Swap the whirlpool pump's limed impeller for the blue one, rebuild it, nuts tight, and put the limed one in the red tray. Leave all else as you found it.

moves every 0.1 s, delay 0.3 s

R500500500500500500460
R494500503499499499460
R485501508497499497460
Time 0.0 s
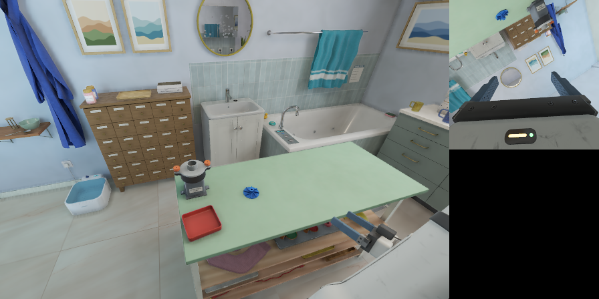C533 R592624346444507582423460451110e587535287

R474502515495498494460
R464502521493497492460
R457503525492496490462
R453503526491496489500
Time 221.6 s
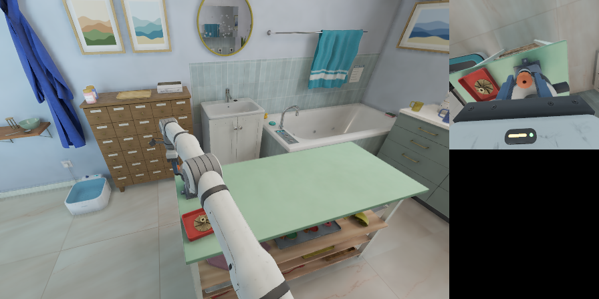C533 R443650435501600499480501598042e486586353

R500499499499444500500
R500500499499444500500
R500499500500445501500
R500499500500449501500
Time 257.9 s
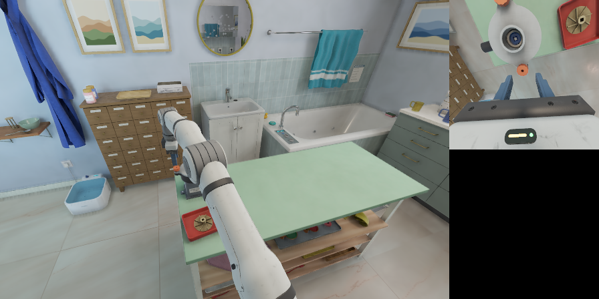C533 R445633431495599510513510401047e491561342

R504491492505500503500
R501496497502500501500
hold
hold
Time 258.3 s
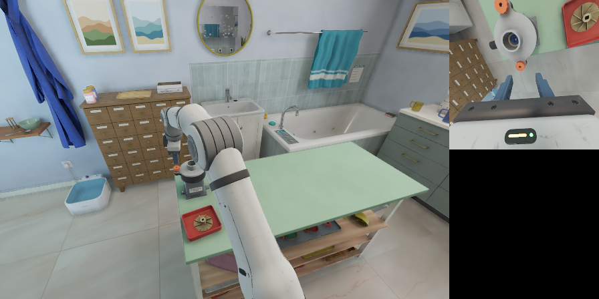C533 R448625426487596525511526404047e497546331

hold
hold
hold
hold
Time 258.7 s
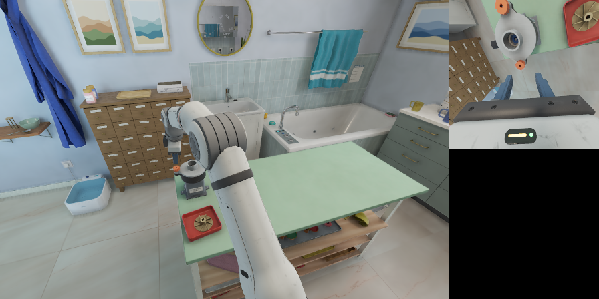C533 R448625426487596526511527404047e498545331

hold
hold
hold
hold
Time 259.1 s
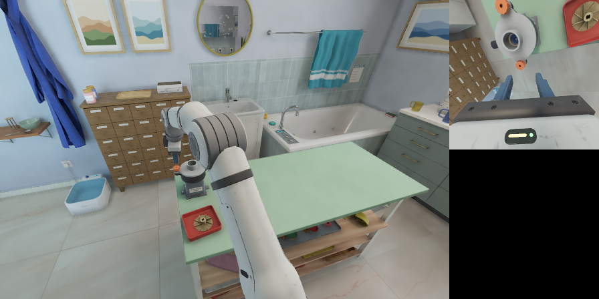C533 R448625426487596526511527404047e498546331

hold
hold
hold
hold
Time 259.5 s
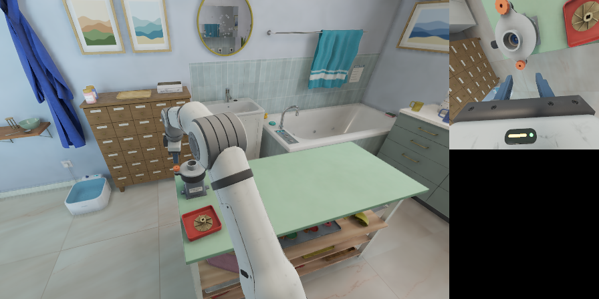C533 R448625426487596526511527404047e498546331

done
